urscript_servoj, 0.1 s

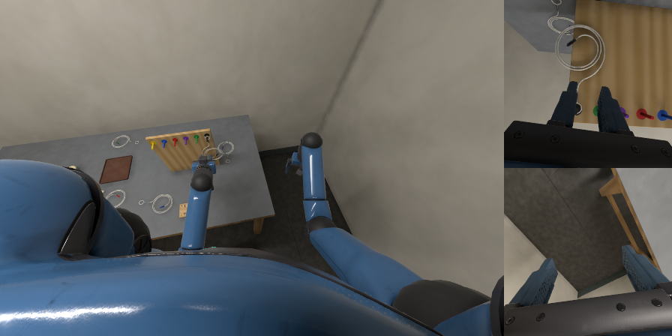R joints -11 23 88 0 -111 11, 555 -120 182, 0 0 -100, 0 100 0, 94. L joints 8 -15 123 -18 -49 14, 509 326 234, 80 34 -50, -35 93 9, 32. Torso joints 783. Base. Camera 98 14 894, 52 11 -85, 20 -98 0
servoj([-0.1990, 0.3984, 1.5365, 0.0002, -1.9347, 0.1991]) # right
rq_move(0) # right
servoj([0.1332, -0.2704, 2.1394, -0.3151, -0.8578, 0.2488]) # left
rq_move(169) # left
set_torso([0.783])
set_base([0.000, 0.000, 0.0000])

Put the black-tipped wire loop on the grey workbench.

servoj([-0.1968, 0.4004, 1.5313, 0.0010, -1.9326, 0.1972]) # right
servoj([0.1294, -0.2681, 2.1372, -0.3193, -0.8595, 0.2524]) # left
set_base([-0.006, 0.022, -0.0430])
